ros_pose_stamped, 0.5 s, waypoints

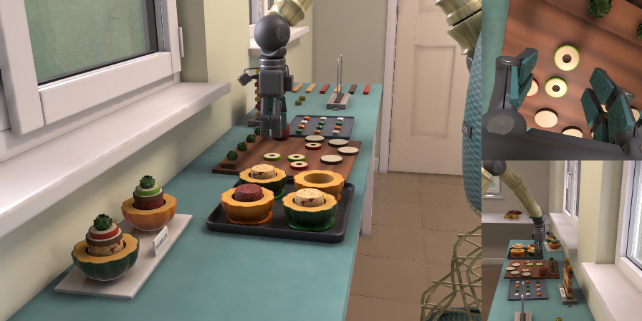R 647 -59 99, 0 1 -100, -12 -99 -1, 68. Camera 571 1182 431, 12 -94 -32, -99 -12 -4
pose: {position: {x: 0.6474, y: -0.0592, z: 0.0986}, orientation: {x: -0.998, y: 0.062, z: 0.001, w: 0.004}}
gripper: {position: 0.0681}

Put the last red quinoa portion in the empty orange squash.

pose: {position: {x: 0.6374, y: -0.2376, z: 0.0981}, orientation: {x: -0.998, y: 0.062, z: 0.002, w: 0.001}}
